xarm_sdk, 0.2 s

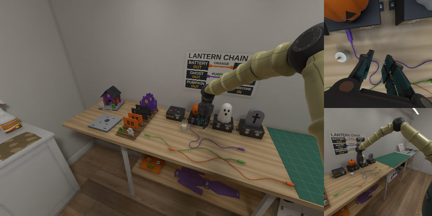R 879 -175 90, 1 0 -100, -63 -78 -1, 33. Base. Camera 140 9 612, 86 10 -49, 12 -99 0
arm.set_servo_cartesian([878.9, -175.2, 90.1, -179.7, -0.6, -39.0])
arm.set_gripper_position(247)
base.move(0.0, 0.0, 0.0)

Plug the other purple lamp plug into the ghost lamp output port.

arm.set_servo_cartesian([852.3, -220.8, 90.6, -179.9, 0.0, -58.0])
base.move(-0.2, 0.0, 0.0)
